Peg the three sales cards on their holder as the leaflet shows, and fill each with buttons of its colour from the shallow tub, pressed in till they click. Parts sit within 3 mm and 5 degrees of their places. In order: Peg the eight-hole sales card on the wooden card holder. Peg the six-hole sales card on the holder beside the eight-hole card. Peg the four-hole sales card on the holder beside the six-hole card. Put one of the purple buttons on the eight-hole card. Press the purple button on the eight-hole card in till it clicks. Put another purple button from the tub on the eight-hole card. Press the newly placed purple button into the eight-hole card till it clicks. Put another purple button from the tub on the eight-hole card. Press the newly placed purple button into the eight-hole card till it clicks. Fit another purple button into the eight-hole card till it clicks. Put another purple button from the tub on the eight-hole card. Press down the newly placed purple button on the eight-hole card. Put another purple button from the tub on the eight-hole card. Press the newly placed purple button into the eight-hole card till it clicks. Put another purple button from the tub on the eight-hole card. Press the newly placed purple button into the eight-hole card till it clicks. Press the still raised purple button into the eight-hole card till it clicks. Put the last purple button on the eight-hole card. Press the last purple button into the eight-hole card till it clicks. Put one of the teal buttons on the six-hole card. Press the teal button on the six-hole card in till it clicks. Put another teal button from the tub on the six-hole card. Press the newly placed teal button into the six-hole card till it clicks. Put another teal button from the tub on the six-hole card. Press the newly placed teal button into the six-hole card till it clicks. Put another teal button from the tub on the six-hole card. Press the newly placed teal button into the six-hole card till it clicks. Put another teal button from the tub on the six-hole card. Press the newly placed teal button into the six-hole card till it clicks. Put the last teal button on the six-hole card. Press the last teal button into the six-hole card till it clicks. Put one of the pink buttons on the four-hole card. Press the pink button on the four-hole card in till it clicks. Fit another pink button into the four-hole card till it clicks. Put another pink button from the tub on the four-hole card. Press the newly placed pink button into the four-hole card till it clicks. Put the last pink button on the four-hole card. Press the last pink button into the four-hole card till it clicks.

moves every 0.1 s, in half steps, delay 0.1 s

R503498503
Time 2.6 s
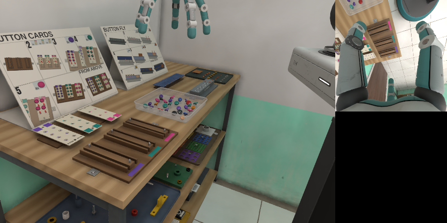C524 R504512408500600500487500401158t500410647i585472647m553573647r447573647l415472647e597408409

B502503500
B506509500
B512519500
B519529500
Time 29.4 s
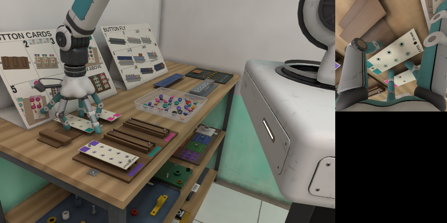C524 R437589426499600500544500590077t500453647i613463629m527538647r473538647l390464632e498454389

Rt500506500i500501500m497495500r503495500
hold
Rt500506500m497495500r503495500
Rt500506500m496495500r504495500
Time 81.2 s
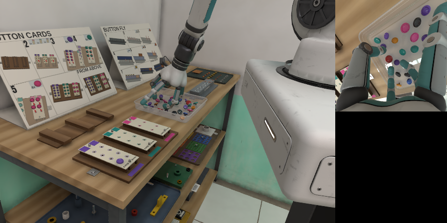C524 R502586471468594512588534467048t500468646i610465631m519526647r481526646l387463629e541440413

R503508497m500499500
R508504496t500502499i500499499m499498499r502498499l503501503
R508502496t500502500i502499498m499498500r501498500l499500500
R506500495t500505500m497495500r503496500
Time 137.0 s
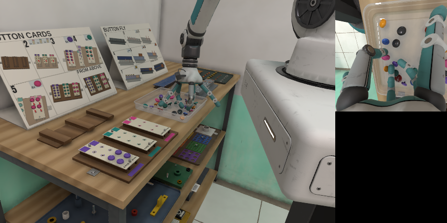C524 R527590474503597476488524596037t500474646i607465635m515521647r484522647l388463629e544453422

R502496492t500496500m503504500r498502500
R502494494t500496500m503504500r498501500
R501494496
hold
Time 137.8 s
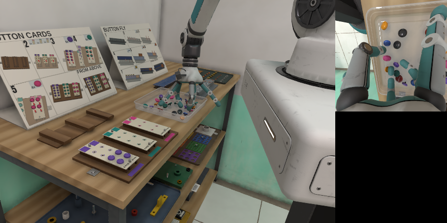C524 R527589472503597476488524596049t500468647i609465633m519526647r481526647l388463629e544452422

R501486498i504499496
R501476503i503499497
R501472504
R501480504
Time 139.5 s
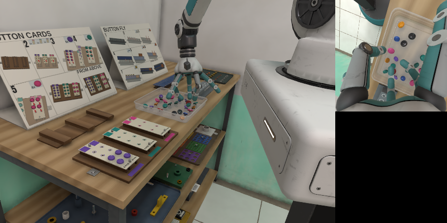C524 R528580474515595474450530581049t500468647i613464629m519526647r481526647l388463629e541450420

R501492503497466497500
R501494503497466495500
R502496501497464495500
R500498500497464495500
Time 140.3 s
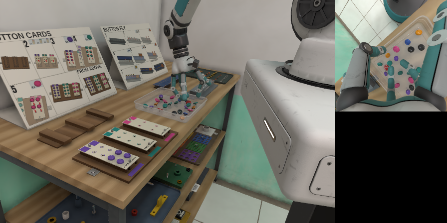C524 R529579476532593482418537544049t500468647i613464629m519526647r481526647l388463629e536451418

R500504500500464494500
R500504500499466496500
R502506501499466496500
R501506503499466496500
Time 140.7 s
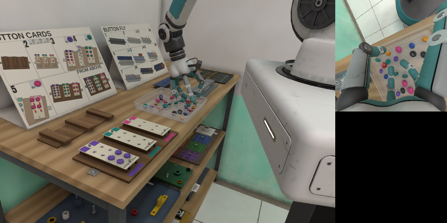C524 R529580477539592490411540521049t500468647i613464629m519526647r481526647l388463629e534451417

R499504502499470496500
R500504500501474496500
R501504498501482496500
R501506498501490498500
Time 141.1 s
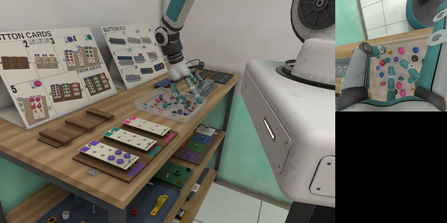C524 R529582478544590500410544499049t500468647i613464629m519526647r481526647l388463629e531450416

R501504498500494500500
hold
hold
hold
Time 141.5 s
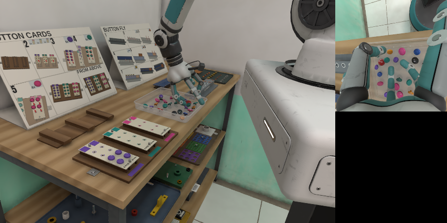C524 R528583478544590502410544496049t500468647i613464629m519526647r481526647l388463629e531451416

hold
R503512499
R502524501502498501500
R501524498
R501514498
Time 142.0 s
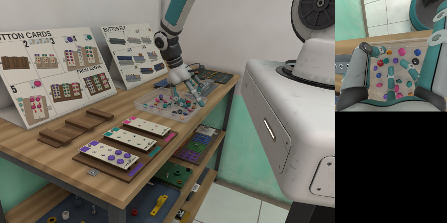C524 R529586478544590502410544495049t500468647i613464629m519526647r481526647l388463629e531452417

R507506498
R513500498
R517498499
R515498498t500502500m499498500r501498500
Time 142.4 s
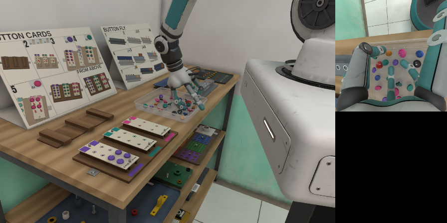C524 R530588479544590503410544495049t500468647i613464629m519526647r481526647l388463629e531453418

Rm499498499r501499499
R499500497t500503499i497501503m498497499r502498499l503501503
R494502498t500502500i500499500m498498500r502498500l499500500
R494504498t500505500m497496500r503496500
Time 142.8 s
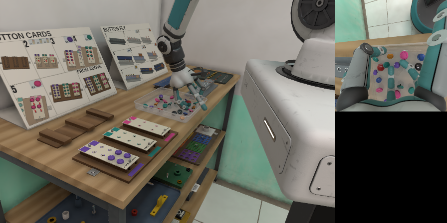C524 R531588479544590503410544495045t500470646i613464629m518524646r482525646l388463629e532453418

R496502499t500508501i501500499m495493501r505493501
R499500497t500510500m494491500r506491500
R501500498t500501499i500501500m499499499r501499499l502500501
Ri497501503l504501503
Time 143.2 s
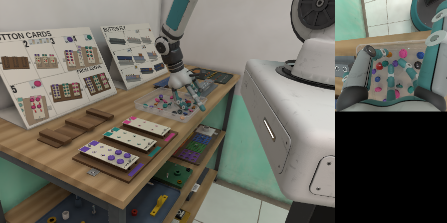C524 R530589479544590503410544495032t500477647i612464630m515519647r485519647l387463629e531454418

R501498498i495501504l505502505
Rt500502499i494502505m497499499r502499499l504501504
Rt500503500i497501503l504502504
Ri496501503l502501502
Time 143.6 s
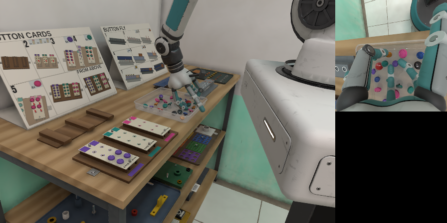C524 R530589479544590503410544495034t500476646i608465633m515520646r484520646l391464632e531454418

Rr502499500
Ri499500501
Ri499501501
hold
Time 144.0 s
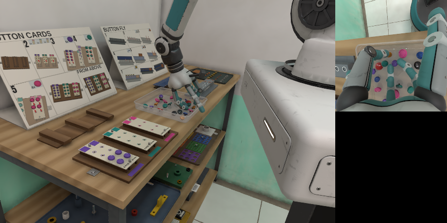C524 R530589479544590503410544495030t500479646i605466636m514518646r484519646l392465634e531454418

Ri501500499
Ri500500499
Ri500499500
Ri498500501
R501496498
R501492498i499500501
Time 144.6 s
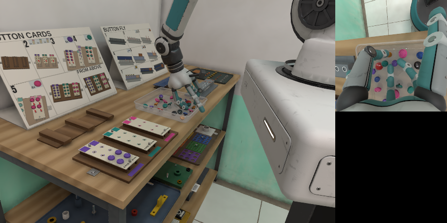C524 R530589479544590503410544495030t500479646i605466636m514518646r484519646l393465634e531454418

R503488499
R503478499
R503470497i502500498
R501474496i503499497
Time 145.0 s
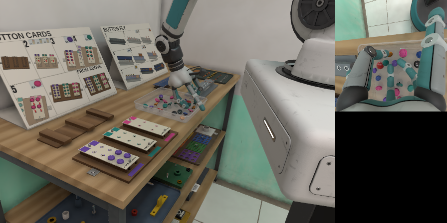C524 R530587479544590503410544495030t500479646i605466636m514518646r484519646l393465634e531453417

Ri503499497
Ri499501501
Ri497501502
hold
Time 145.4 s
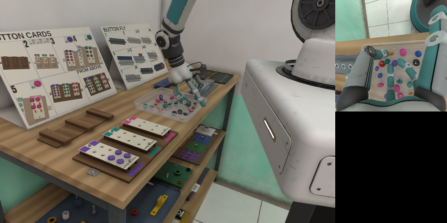C524 R530584478544590503410544495030t500479646i607465634m514518646r484519646l393465634e532451416

hold
hold
hold
R497478491
R487458475501498498500
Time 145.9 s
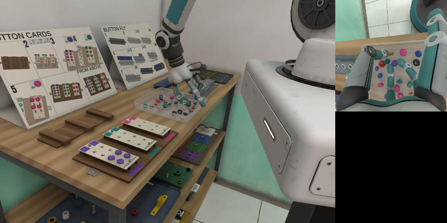C524 R530584478544590503410544495030t500479646i603466637m514518646r484519646l393465634e532451416

R470454449499494496500
R452466424500492492500
R444480411501490490500
R443490409501490490500
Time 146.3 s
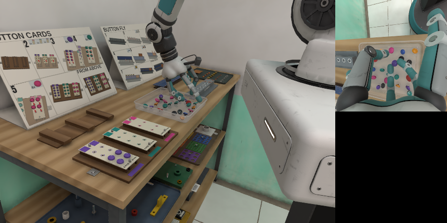C524 R522575467547588505412548491030t500479646i603466637m514518646r484519646l393465634e528443409

R444494409499492489500
R444496409501492490500
R443498407500492492500
R443498407500492492500
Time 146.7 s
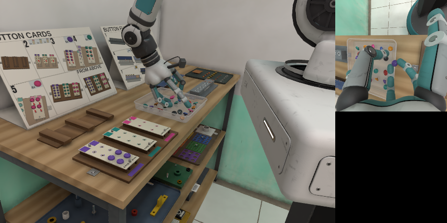C524 R510574447553584510417554486030t500479646i603466637m514518646r484519646l393465634e519439399

R444498409500492492500
R444498409501492490500
R444500409500492492500
R445500407500492492500
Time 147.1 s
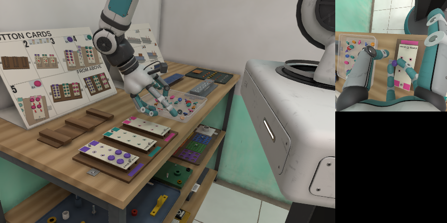C524 R498574428558580515422560482030t500479646i603466637m514518646r484519646l393465634e509439388

R444498409500492492500
R443498409500492492500
R444498409502490492500
R446500410503490490500
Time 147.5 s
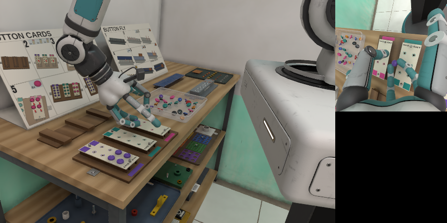C524 R485574409562576520428565478030t500479646i603466637m514518646r484519646l393465634e500441376

R444502411503492490500
R446506412501492490500
R453514422500492492500
R463520438502494494500
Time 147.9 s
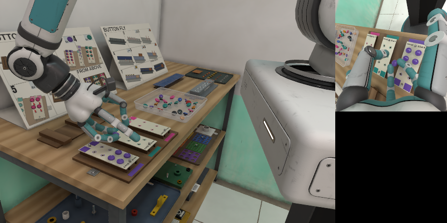C524 R473575390566571526434571474030t500479646i603466637m514518646r484519646l393465634e491447363

R478524462
R491524482
R497514495
R500504500
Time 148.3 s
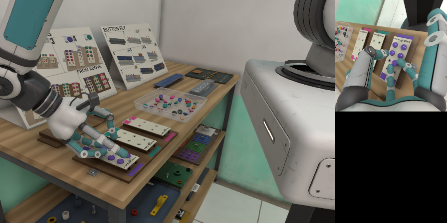C524 R469580382567569528436572474030t500479646i603466637m514518646r484519646l393465634e486453357

hold
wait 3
R503498503
hold
R503498503
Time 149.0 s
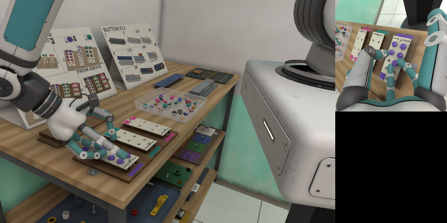C524 R469580382567569528436572474030t500479646i603466637m514518646r484519646l393465634e486454357

hold
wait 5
R502500501
R501508503
R499514502
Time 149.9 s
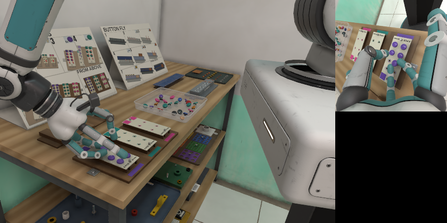C524 R469580383567569528436572474030t500479646i603466637m514518646r484519646l393465634e486454357

R499514502
R502508501
R502504501
hold
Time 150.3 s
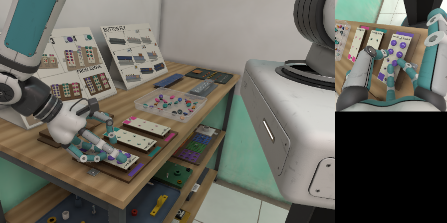C524 R469583383567569528436572474030t500479646i603466637m514518646r484518646l393465634e485456358

Rt500499500i503499498m499500500r502501500l499499499
Rt500497500i507498495m500502500r501502500l496499496
R504498501t500492501i508497493m503506501r498506501l496498496
R506496502t500496501i507498494m501504501r500504501
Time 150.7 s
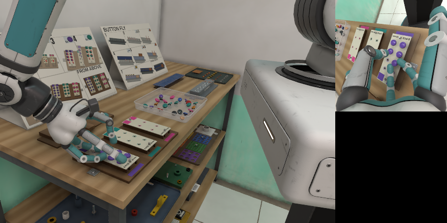C524 R469583383567569528436572474032t500475646i609465633m515518646r484518646l392465633e485456358

R507492504t500495501m503507501r498507501
R507490504t500494500m505509501r496510501l496499496
Rt500492500m506510500r494510500
R504496501t500494500m504505500r496506500
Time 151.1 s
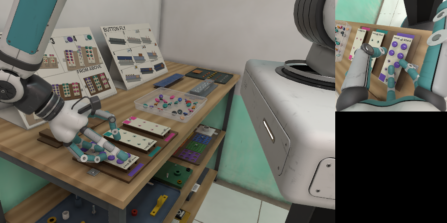C524 R470582383567569528436572474045t500469647i613463629m518525647r482525647l391464633e486455358

Rm503504500r496505500
Rr497504501
R501498503
R503486503m501502501
R505474504m501502501r498504502
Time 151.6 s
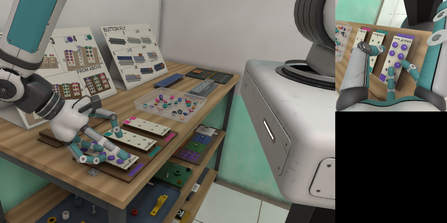C524 R470581383567569528436572474055t500465647i613463629m521529646r479528646l391465633e486454358

R506476502m500500501r500500501
R504486501499500502500m499499500r501498500
R501494509494500513500
R503500516488500526500
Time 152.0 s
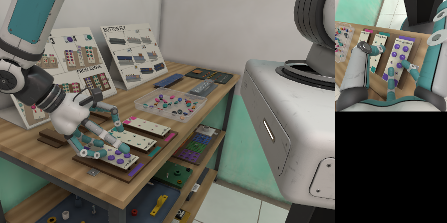C524 R470577383565571527435571473056t500465647i613463629m521529647r479530647l391465633e488451358

R506500521486500531500
R506502521487500534500
R504504520487500534500
R503504518489500530500
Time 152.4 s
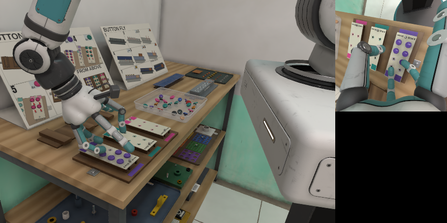C524 R470579387547586520421551467055t500465647i613463629m521529647r479529647l391465633e495441362

R501500511492500518500
hold
hold
hold
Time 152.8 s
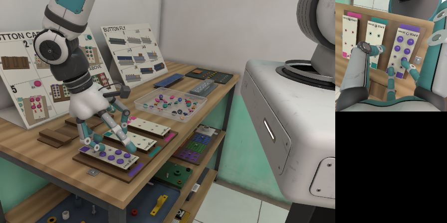C524 R470579389538591516416541465055t500465647i613463629m521529647r479529647l391465633e500436365

hold
R504504501
R504508501
R502510501
R502508501
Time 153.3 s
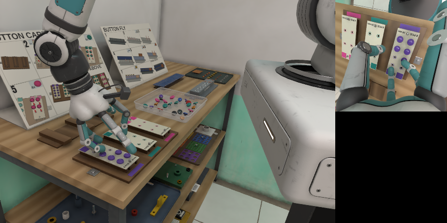C524 R470580389538591516416541465055t500465647i613463629m521529647r479529647l391465633e499437365

R502508501
R502508501
R502506501
hold
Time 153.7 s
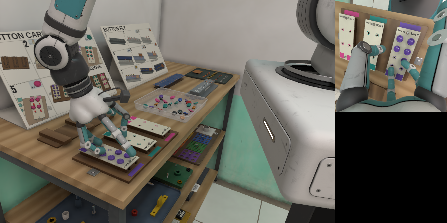C524 R470582389538591515416541465053t500465647i613463629m520526646r479529647l391465633e498438365

hold
R508486515m501503502
R513470533500498500500t500502500m500502502r502498500
R520468563501488498500t500503499m499500500r502498499
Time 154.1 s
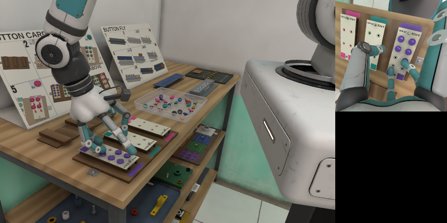C524 R470580391538591515416541465054t500465647i613463629m520528647r479529647l391465633e499438365

R526478586501476496500t500510497i496501503m495493497r506492497l498499498
R528488597503470497500t500501500i499500500m499498500r501499500l496499496
R528494599503470497500t500504499i499500501m497496499r502496499l497499497
R530496599503472497500t500496501i502499498m501502501r498502501l497499498
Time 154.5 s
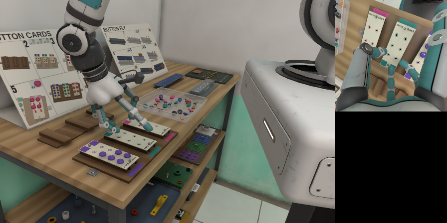C524 R475577409536591522424542451044t500471645i610464631m518525646r483524646l391465633e504435372

R530498599503474497500t500498501
R530498599505474497500t500497501i501500499l496499496
R528498599505472497500l497499497
R528498599503472499500
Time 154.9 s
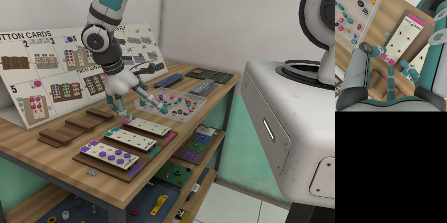C524 R481576430533589530435545438048t500468646i612463629m518526646r481525646l389464631e508435381

R528498599503472499500
R530498599505474497500
R528498597505474497500
R528498597504472499500
